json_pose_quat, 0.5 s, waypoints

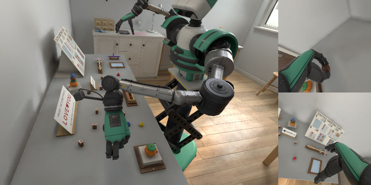R 343 -383 305, 1 0 -100, 97 -26 1, 96, tips 15 -12 123, 21 106 124, 4 106 125, -13 107 122, -28 104 102. L 542 441 100, 1 0 -100, 3 -100 0, 25, tips 16 -25 124, 24 -64 125, 6 -66 125, -10 -43 56, -22 -42 51. Base. Camera 583 775 550, -28 -80 -54, -96 26 10
{"right": {"position": [0.343, -0.383, 0.305], "rotation": [0.004, 0.793, 0.610, 0.003], "gripper": 0.096, "thumb": [0.015, -0.012, 0.123], "index": [0.021, 0.106, 0.124], "middle": [0.004, 0.106, 0.125], "ring": [-0.013, 0.107, 0.122], "little": [-0.028, 0.104, 0.102]}, "left": {"position": [0.542, 0.441, 0.100], "rotation": [0.001, 1.000, 0.014, 0.004], "gripper": 0.025, "thumb": [0.016, -0.025, 0.124], "index": [0.024, -0.064, 0.125], "middle": [0.006, -0.066, 0.125], "ring": [-0.010, -0.043, 0.056], "little": [-0.022, -0.042, 0.051]}, "base": [0.000, 0.000, 0.000]}

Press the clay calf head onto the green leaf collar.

{"right": {"position": [0.343, -0.383, 0.306]}, "left": {"position": [0.497, 0.437, 0.123], "rotation": [-0.002, 0.960, -0.281, 0.005], "gripper": 0.010, "thumb": [0.017, -0.038, 0.122], "index": [0.023, -0.058, 0.123], "middle": [0.006, -0.060, 0.123], "little": [-0.021, -0.041, 0.052]}}
